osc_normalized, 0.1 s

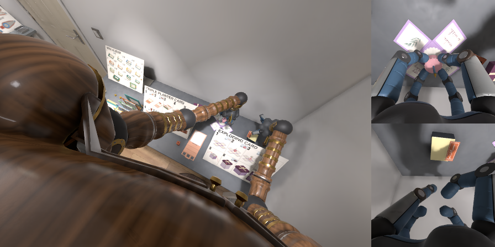R 726 -238 146, 46 0 -89, 60 74 31, 15, tips 0 0 179, 34 0 132, 0 34 132, -34 0 132. L 711 37 52, -4 11 -99, -85 51 9, 38, tips 0 28 179, 28 0 179, 0 -29 179, -30 0 178. Camera 93 31 1026, 39 23 -89, 51 -86 0

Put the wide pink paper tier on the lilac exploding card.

[0.000, 0.000, 0.000, 0.000, 0.000, 0.000, 0.85, 0.000, 0.000, 0.000, 0.000, 0.000, 0.000, 0.000, 0.000, 0.000, 0.000, 0.000, 0.000, -0.008, 0.000, -0.032, 0.000, 0.000, 0.000, 0.77, 0.000, 0.000, 0.000, 0.000, 0.000, 0.000, 0.000, 0.000, 0.000, 0.000, 0.000, 0.000]
